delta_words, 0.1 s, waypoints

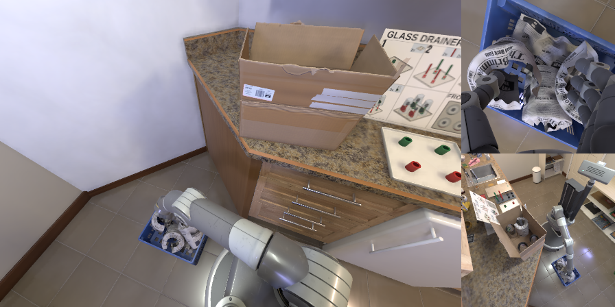R -389 1158 349, -17 98 11, 99 17 2, 109, tips 0 -68 176, 30 66 178, 0 65 178, -30 65 178. Base. Camera 1407, 0 81 59, 100 0 0

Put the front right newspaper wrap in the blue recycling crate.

R up 24 tipaway 0 open 1t500500500i500500500m500501500r500500500 B500500499
